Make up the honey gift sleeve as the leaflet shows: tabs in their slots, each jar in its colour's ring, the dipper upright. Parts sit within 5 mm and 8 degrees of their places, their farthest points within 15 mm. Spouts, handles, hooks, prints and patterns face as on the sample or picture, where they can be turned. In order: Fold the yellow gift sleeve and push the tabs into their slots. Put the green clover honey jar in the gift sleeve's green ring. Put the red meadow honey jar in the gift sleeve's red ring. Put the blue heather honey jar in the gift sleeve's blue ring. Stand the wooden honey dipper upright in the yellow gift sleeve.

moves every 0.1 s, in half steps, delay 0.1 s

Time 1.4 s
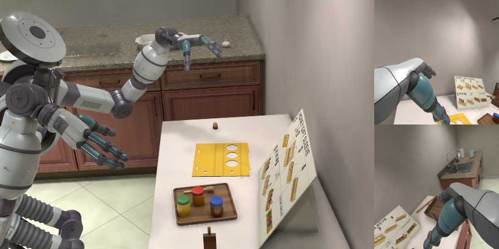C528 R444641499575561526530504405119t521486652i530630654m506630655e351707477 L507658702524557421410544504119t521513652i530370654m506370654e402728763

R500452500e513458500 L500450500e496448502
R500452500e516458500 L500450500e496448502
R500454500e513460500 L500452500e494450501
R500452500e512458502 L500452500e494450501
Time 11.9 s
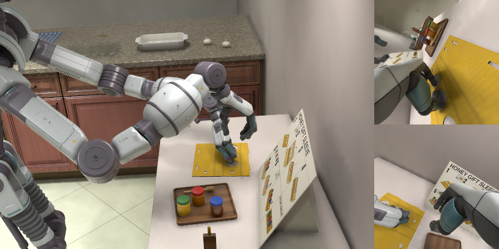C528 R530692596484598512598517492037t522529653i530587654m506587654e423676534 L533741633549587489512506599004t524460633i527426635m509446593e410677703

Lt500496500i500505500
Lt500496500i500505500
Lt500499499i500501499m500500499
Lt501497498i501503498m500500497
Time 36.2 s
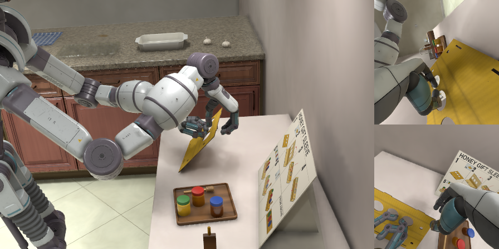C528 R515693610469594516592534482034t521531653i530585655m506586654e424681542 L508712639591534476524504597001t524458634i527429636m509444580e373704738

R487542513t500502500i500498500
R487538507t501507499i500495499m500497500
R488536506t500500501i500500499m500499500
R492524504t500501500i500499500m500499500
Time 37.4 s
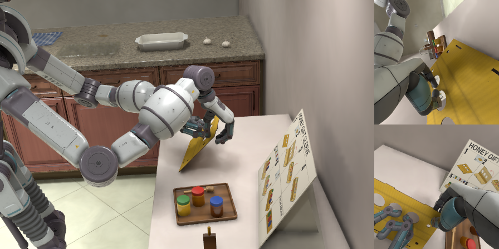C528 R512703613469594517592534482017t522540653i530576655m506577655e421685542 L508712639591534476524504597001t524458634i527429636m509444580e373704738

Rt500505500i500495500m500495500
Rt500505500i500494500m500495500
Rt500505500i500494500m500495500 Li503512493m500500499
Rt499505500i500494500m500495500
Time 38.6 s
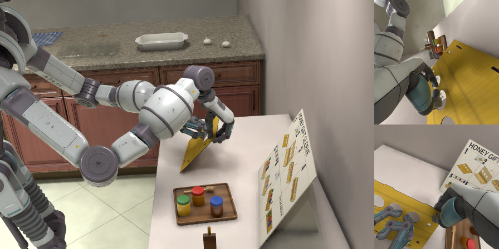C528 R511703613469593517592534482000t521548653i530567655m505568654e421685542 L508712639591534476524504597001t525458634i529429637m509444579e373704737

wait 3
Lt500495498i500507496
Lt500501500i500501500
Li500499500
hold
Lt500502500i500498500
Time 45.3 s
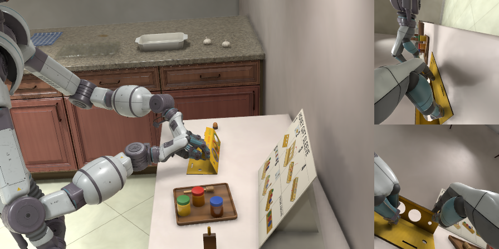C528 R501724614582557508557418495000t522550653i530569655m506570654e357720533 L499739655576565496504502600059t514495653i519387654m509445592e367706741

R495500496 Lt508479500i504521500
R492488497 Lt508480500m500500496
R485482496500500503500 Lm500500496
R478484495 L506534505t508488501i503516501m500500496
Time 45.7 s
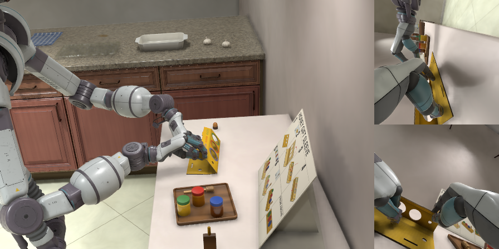C528 R498722614581558508558419495000t522549653i530568655m506569654e355720531 L499739655576565496503503600053t513491653i519389654m509446587e366707741

R472488496 Lt508492501i503512501m500500496
R474490497 Lt508500501i502508501m500500496
R481494498 Lt508504501i502505501m500500496
R490498497 Lt508505501i502504501m500499498
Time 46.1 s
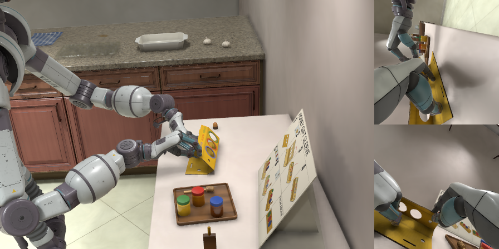C528 R493720614581558508558419495000t523549653i530568655m506568654e352720530 L499739654576565495504503600046t513484653i519390654m509446582e366706741

Lt508507501i502503501m500499501
R504502495t499514495i499490497m500495498 Lm500500504
R515500494t500505498i500497499m500498499 Lt508508500i502502500m500501505
R527498496t500499500i500501500m500501500e521494496 Lm500501505
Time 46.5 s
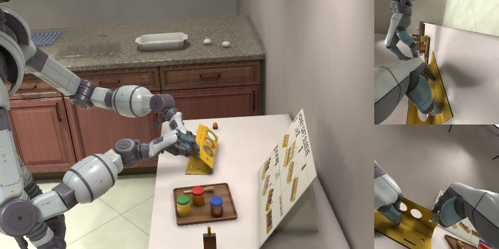C528 R492720614581558508558419495000t523549653i530568655m506568654e352720530 L499739654576565495505503600046t513484653i519390655m509445583e367706741

R535498495 Li502501500m500500504
R537498496i500501500m500501500 Lt508508501m500500503
R537500499t500499500 Lm500500503
R538498500t500497500i500502500m500503500 Lt508508501
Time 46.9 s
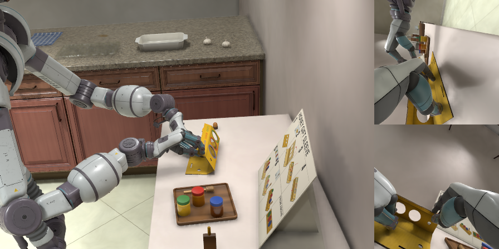C528 R498718613581558508558419495003t523547654i531570656m506570655e357719531 L499739654576565494505503600047t514485652i519391654m509446588e367706741

R538498500t500493500i500506499m500507499
R537498499t499491500i499512499m500510500
R537498499t499489500i499514498m500510500e529494502 Lm500500501
R537498499t499489500i499513499m500510501
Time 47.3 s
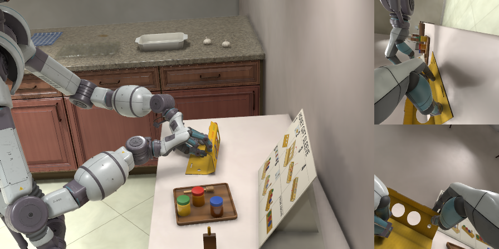C528 R505717613581558508559419495019t522540654i530579655m506579654e362718532 L499739654576565495505503600047t513486652i519390654m509446590e367706741

R526500500t500491500i500507500m500508500
Rt500494500i500502501m500504500
hold
hold
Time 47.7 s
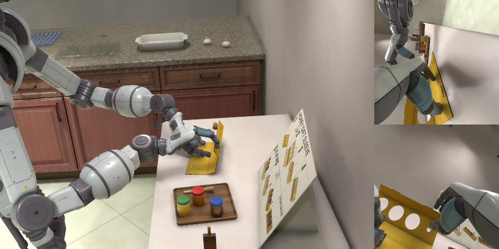C528 R508716613581558508559419495038t522530653i530588655m505587655e365718532 L499739654576565495505503600047t513486652i519390654m509446591e367706741

Ri500499500
hold
hold
R509508502
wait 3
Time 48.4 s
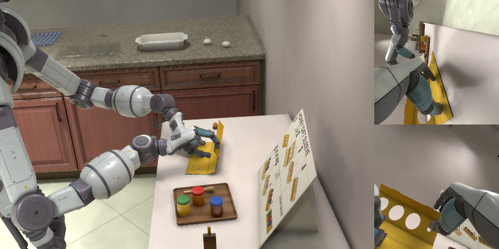C528 R508717613581558508559419495038t521529654i530587655m505587655e365718533 L499739654576565495505503600047t513486652i519390654m509446591e367706741

R506490502500508513500
R505476504497514526500
R508466506497514536500
R511472506499512537500e567476505
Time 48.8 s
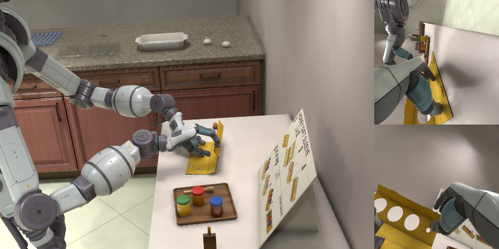C528 R508714613575566503566426492038t521529654i530587655m505587655e371716534 L499739654576565495505503600048t513486652i519390654m509446591e367706741

R521470506500506538500e575472508
R527472508502502540500e578470514
R534472509505500539500e580468518
R535478510506500541500
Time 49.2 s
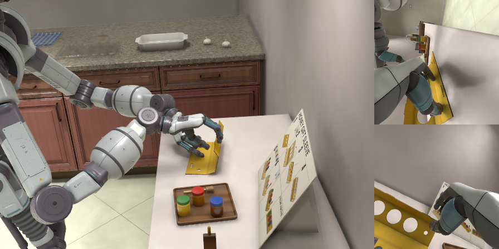C528 R510708615555583501583445488038t521529654i530587655m505587655e386711536 L499739654576565495505503600048t513486652i519390654m509446591e367706741

R540484511506500541500
R543494514505500539500
R544500515505500539500
R546506516505500539500
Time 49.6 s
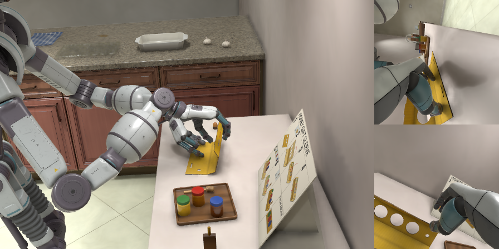C528 R516706617531595504594469487038t521529654i530587655m505587655e401705543 L499739654576565495505503600048t513486652i519390654m509446591e367706741

R548508517506500538500
R548512517506500538500
R546516519506500538500
R542524521505500539500
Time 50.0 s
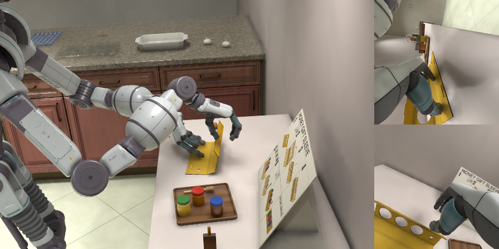C528 R523707621505599509599496486038t521529654i530587655m505587655e414698554 L499739654576565495505503600048t513486652i519390654m509446591e367706741

R540534524503500538500
R539540525504500537500 L505532507i502501501
R537544527504500537500 L506528505t508508501i502500501m500500501
R534546527506500538500 L508520506t508509501i502499501m500500502
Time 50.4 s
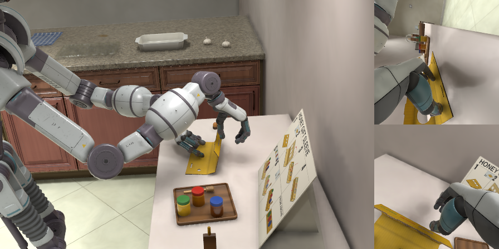C528 R529713626479597512596523487038t521529654i530587655m505587655e425691567 L499739654576565495505503600048t513487653i519390654m509446591e367706741

R527548527504500537500 L509514505t508509500i502498500
R517552524504502534500 L510508503t508508500
R504554524504502531500 L509502502t509507500i503499500
R493552522503500528500 L504498501t509505501
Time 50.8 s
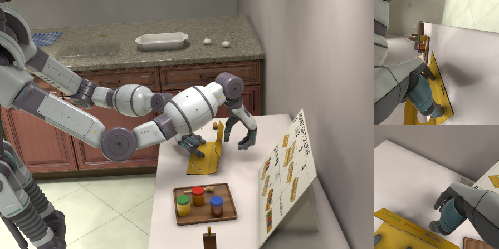C528 R533722631455588515587547488038t521529654i530587655m505587655e433683579 L500738655575566496504501600057t517495653i520388654m509446592e368705741

R492536514502500517500 L502494501t508504501
L502492501
R498504499 L502492501t504500500
L501490498t499501500i499498500
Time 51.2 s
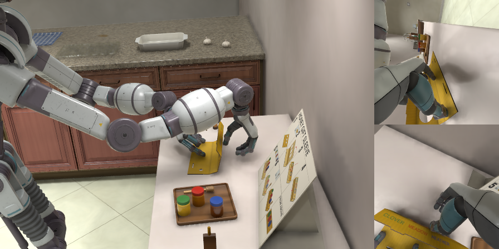C528 R531727634446582517582556489038t521529654i530587655m505587655e434681583 L501736655575567497504500600062t525499653i522387654m509446592e369704741

L493490499t497504500i499494500
L484490500t496505500i499493500
L475492490503500502500
L470496474506498502500
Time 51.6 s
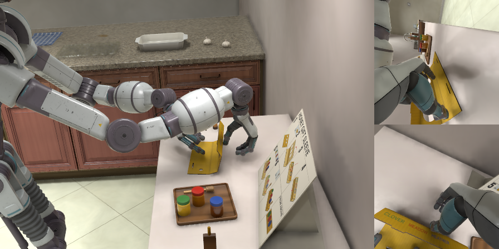C528 R531727633446583517582556488038t521529654i530587655m505587655e434681583 L500734655574567497504500600070t522503653i521381654m509446592e368704742

L467498458508498503500
L465502454508498503500
L466500455510498503500e495518471
L466500455510498503500
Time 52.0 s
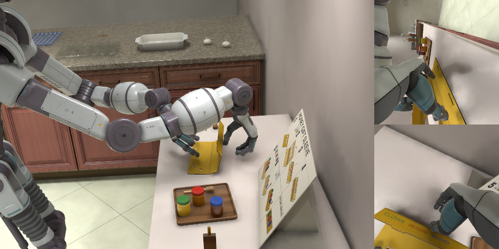C528 R531727633446583517582556488038t521529654i530587655m505587655e434681583 L493732648573568502502495600071t521504653i521380654m509446592e368707738

L466500453510498503500
L466502455510498503500
L471504459513498503500
L479506468514498501500
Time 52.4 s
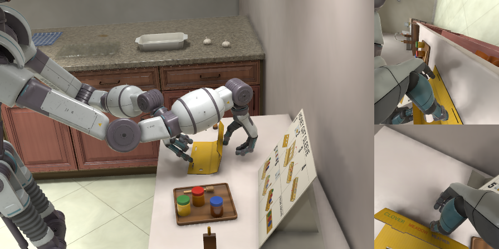C528 R531727634446583517582556488038t521529654i530587655m505587655e434681583 L486732639572569508501487599071t521504653i521380654m509446592e368710732

L488506483513498500500
L493504492
hold
hold
